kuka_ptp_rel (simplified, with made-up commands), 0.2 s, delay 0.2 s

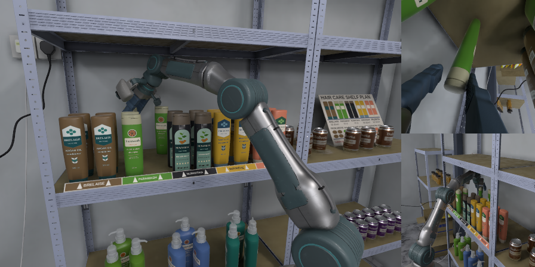R joints -30 31 50 17 59 -25, 667 436 1210, 43 53 -73, -78 62 0, 52. Torso joints 43. Base. Camera -299 404 1333, 93 -28 -22, -28 -96 1

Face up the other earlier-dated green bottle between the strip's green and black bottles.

PTP_REL {A1 0.00, A2 -0.04, A3 -0.19, A4 -0.03, A5 0.21, A6 0.05}
GRIP(0.0)
